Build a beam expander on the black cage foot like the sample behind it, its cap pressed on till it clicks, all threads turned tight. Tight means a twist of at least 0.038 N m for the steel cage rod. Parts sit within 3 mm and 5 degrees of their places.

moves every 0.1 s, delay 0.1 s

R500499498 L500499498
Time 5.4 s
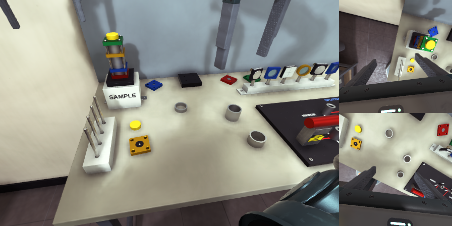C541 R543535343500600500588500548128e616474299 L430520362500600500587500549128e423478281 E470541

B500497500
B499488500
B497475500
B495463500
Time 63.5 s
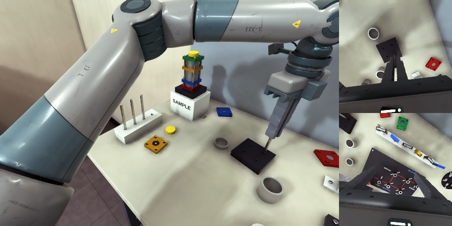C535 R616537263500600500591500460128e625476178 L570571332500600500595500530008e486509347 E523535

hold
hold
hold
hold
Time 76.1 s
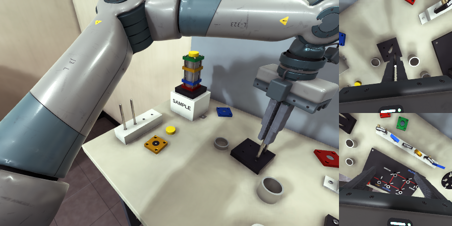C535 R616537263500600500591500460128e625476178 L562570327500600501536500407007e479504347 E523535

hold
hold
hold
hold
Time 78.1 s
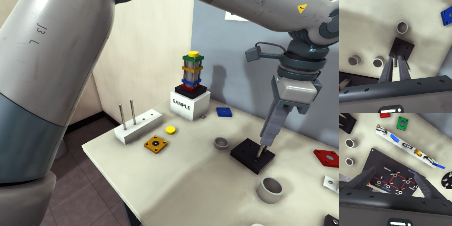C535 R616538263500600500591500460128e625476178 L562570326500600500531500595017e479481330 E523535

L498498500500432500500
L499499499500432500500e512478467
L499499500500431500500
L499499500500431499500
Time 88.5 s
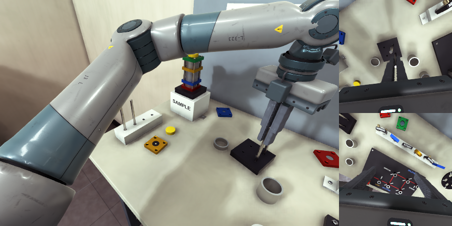C535 R616538263500600500591500460128e625476178 L562571326500600500537500407007e482518352 E523535

hold
hold
hold
hold
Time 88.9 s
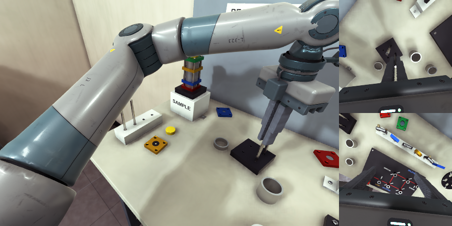C535 R616538263500600500591500460128e625476178 L562571326500600500522500402007e483520353 E523535

L498502500500478500510e498493498
L498501500500455500500
L499500500500436499500
L499497499500430499500
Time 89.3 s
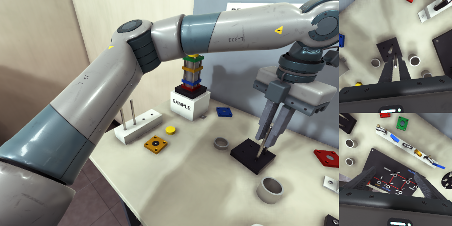C535 R616538263500600500591500460128e625476178 L562571326500600500540501409017e482518352 E523535

L499497499499428499500e496481494
L499497500499427500500
L499498500499427500500
L499498500500427499500
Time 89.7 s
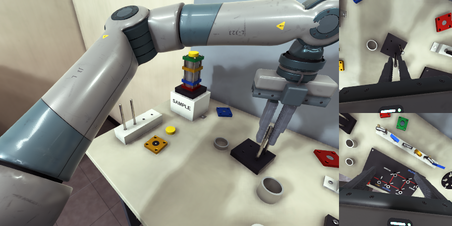C535 R616537263500600500591500460128e625476178 L562570326500600500597500476017e481512350 E523535

L499499499500427499500e496477490
L498499499500427499500
L498499499500427500500
L499499499500427500500
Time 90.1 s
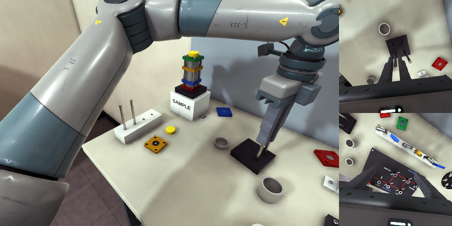C535 R616537263500600500591500460128e625476178 L562570326500600500583500555017e479505347 E523535

L499499500500427500500e499476486
L499499500500427499500
L499499500500427499500
L498499499500427499500e500474482
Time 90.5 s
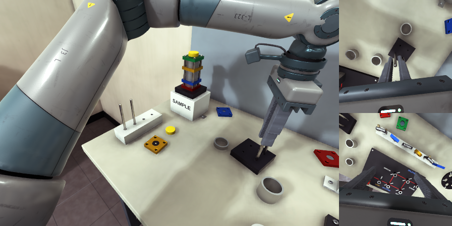C535 R616537263500600500591500460128e625476178 L562570326500600500516500599017e478497343 E523535

L499499500500427499500
L499499500500427499500
L499499500500427499500e504473477
L499499499500427500500
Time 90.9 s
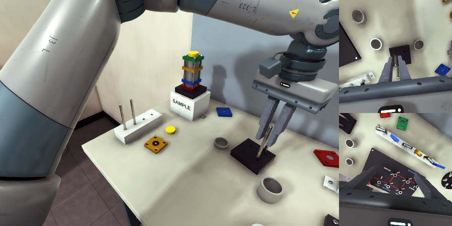C535 R616538263500600500591500460128e625476178 L562571326500600500438500578017e478488337 E523535

L499498499500427500500
L499498500500427500500
L498499500500428499500e509475468
L498499500500428499500
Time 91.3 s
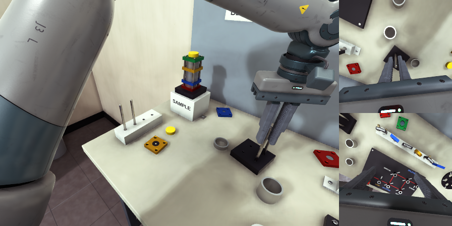C535 R616538263500600500591500460128e625476178 L562571326500600500400500507017e480479328 E523535

L498499499500427499500
L499498500500431500500
L499499500500450500500
L499499500500476500483
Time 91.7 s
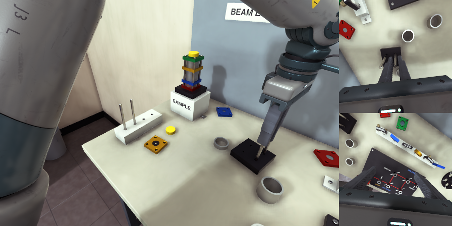C535 R616537263500600500591500460128e625476178 L562570326500600500426500433017e483471317 E523535

L498500500500511500500
L498501500500539500500
L498501500500557500500
L499502500500565500500
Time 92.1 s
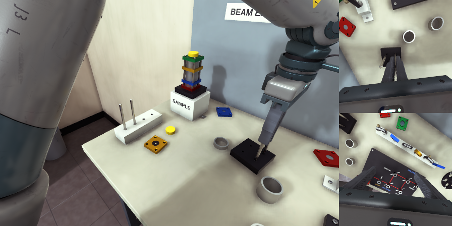C535 R616537263500600500591500460128e625476178 L562570327500600500419500442007e483471316 E523535

L499502500500568500500e492524533
L499502500500569500500
L499502500500569499500
L499502500500569499500
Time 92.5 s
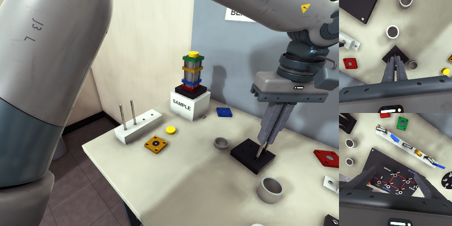C535 R616538263500600500591500460128e625476178 L562571327500600500401499514007e480478326 E523535

L499502499500569500500
L500502499500569500500e498528524
L500502499500568500500
L500502499500568500500
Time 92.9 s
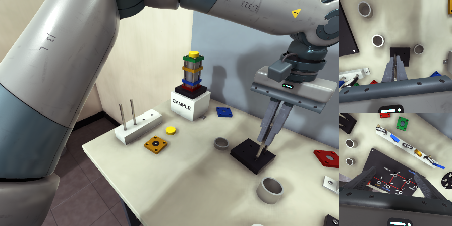C535 R616538263500600500591500460128e625476178 L562571326499600501439499579007e479486335 E523535

L500502499500569499500
L500502499499569499500e500528520
L499502500499569500500
L499502499500569500500
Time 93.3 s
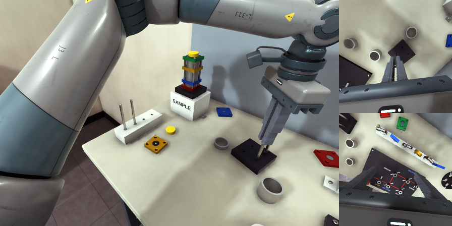C535 R616538263500600500591500460128e625476178 L562571326500600500511500599007e478495341 E523535

L499502499500569500500
L499502499500569500500e503525513
L499502499500568500500
L498502499500565500500
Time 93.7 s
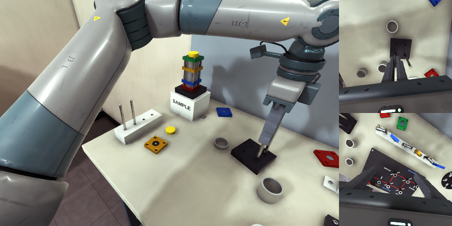C535 R616538263500600500591500460128e625476178 L562571327500600500577500564007e479503346 E523535

L498502499500547500500
L498502499500527500500
hold
hold
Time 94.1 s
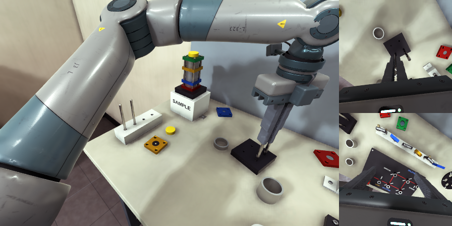C535 R616538263500600500591500460128e625476178 L562571327500600500598500521007e480508349 E523535

hold
hold
L498501499500485500510
L498501499500473500500
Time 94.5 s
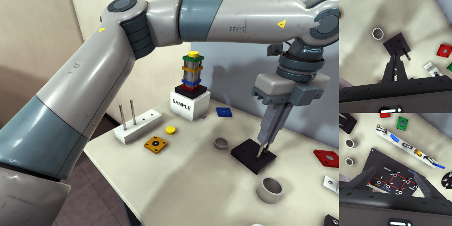C535 R616538263500600500591500460128e625476178 L562571327500600500598500519007e480508349 E523535

L499501499500473500500
L499499499
hold
hold
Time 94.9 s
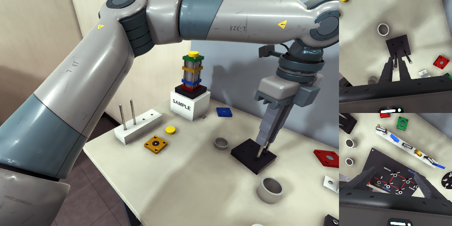C535 R616538263500600500591500460128e625476178 L562571326500600500590500543017e479507348 E523535

hold
L499499500500500500483
hold
hold
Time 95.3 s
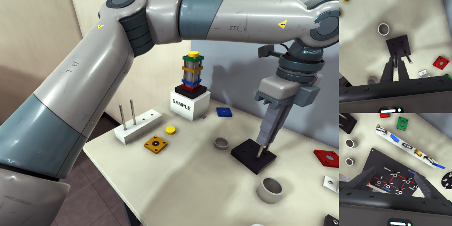C535 R616538263500600500591500460128e625476178 L562571326500600500590500544007e479507348 E523535

hold
L498499499501503499500
L498500499501517499500e500503501
L498501499500533500500
L499502499500545500500
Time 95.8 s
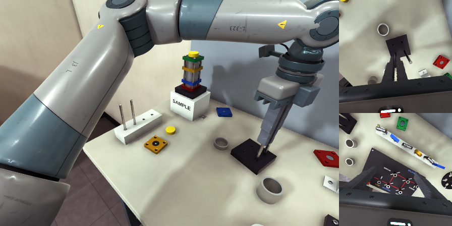C535 R616538263500600500591500460128e625476178 L562571326500600500591500542007e479507348 E523535

L499503500500551500500
L499503499500553500500
L499503499500551500500e503516506
L499503499500537500500
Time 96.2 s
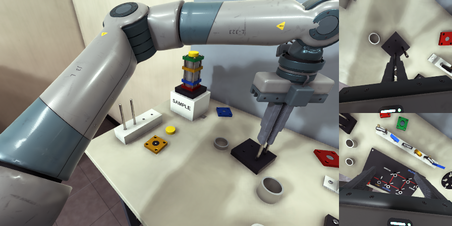C535 R616537263500600500591500460128e625476178 L562571326500600500600500494007e480511350 E523535

hold
hold
hold
hold
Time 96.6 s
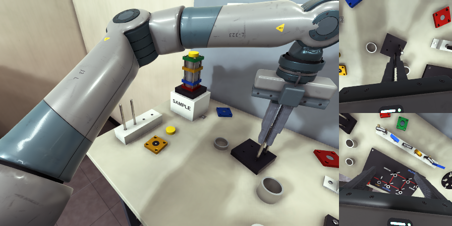C535 R616538263500600500591500460128e625476178 L562571326500600500590500457007e481514351 E523535

hold
L498503499500523500500
L498503499500546500500
L498503499500564500500
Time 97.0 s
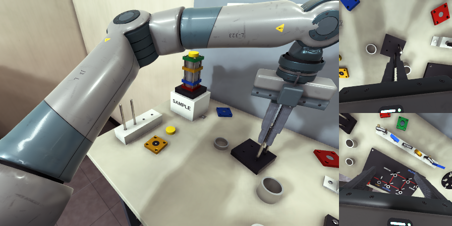C535 R616538263500600500591500460128e625476178 L562571327500600500584500446007e481514351 E523535

L498503499500570500500e504520506
L498503499500573500500
L499503500500570500500
L499503500500551500500
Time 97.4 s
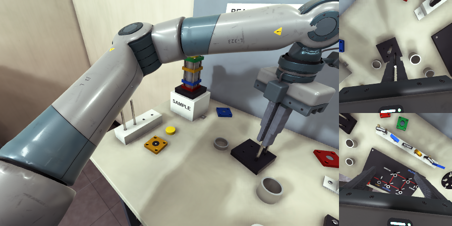C535 R616538263500600500591500460128e625476178 L562572326500600500522500402008e482520353 E523535

hold
hold
L499503499500504499500
hold
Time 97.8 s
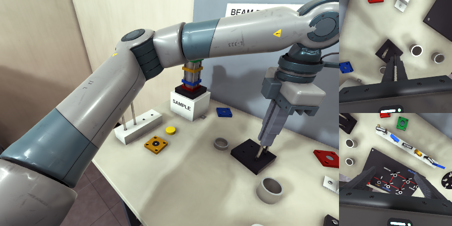C535 R616538263500600500591500460128e625476178 L562572326500600500489500401007e484523353 E523535

hold
hold
L499502500500477500510
L499501500500454500500e497489497
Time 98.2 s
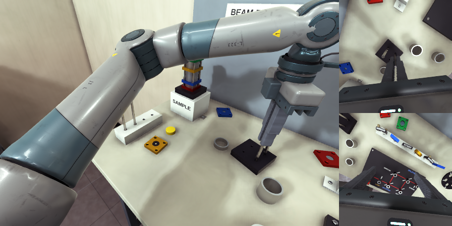C535 R616538263500600500591500460128e625476178 L562572326500600500488500401007e483523353 E523535

L499499500500435500500
L498496499500429499500
L499496499500427499500
L498497499500427499500e495480495
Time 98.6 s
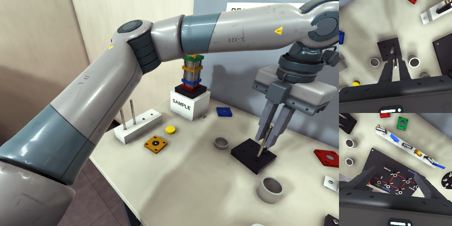C535 R616537263500600500591500460128e625476178 L562571326500600500546500411017e482519352 E523535

L499498500499427499500
L499499500499427500500
L499500499499427500500e497479492
L499499499500426500500
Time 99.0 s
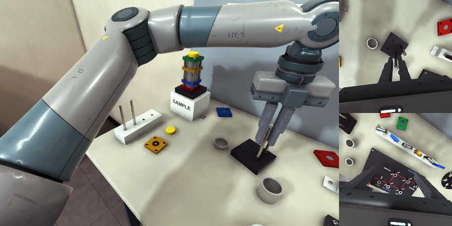C535 R616538263500600500591500460128e625476178 L562572326500600500599500484017e480513351 E523535

L499499499500426500500
L498498499500427499500
L499499500500427499500e497477488
L499499500500427499500
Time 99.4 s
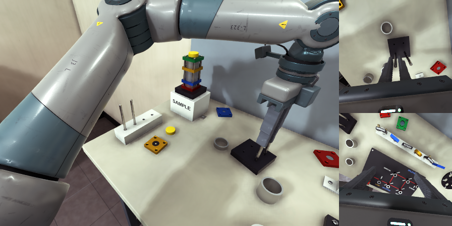C535 R616538263500600500591500460128e625476178 L562572326500600500578500562017e479505347 E523535

L499499500500426500500
L499498499500427500500
L498499499500427500500e500474483
L498499499500431499500
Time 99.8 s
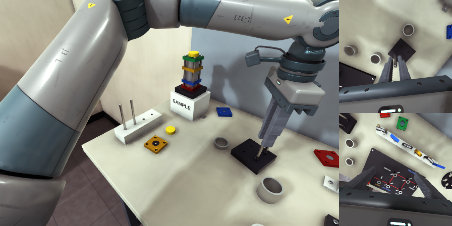C535 R616537263500600500591500460128e625476178 L562571326499600500506500600017e479497343 E523535

L498499500500449499500
L499499500
hold
hold
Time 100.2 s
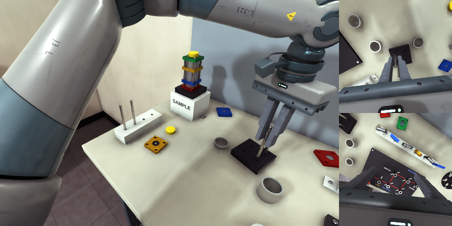C535 R616538263500600500591500460128e625476178 L562571326500600500454500589017e478490338 E523535

hold
L498499499500500500483
hold
hold
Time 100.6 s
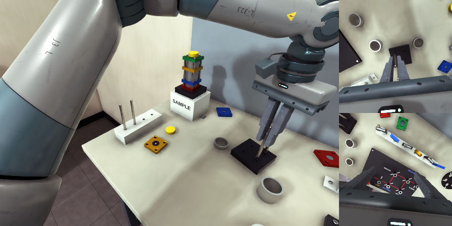C535 R616538263500600500591500460128e625476178 L562571326500600500453500588007e478490338 E523535

hold
L499499499500503500500
L499500499500519500500
L499501499500538500500
L499502500500553500500e501521514
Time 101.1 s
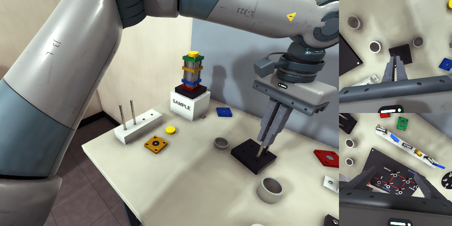C535 R616538263500600500591500460128e625476178 L562571326500600500463500593007e478491339 E523535

L499503500500559500500
L499503500500561500500
L498503500500559500500
L499503500500543500500
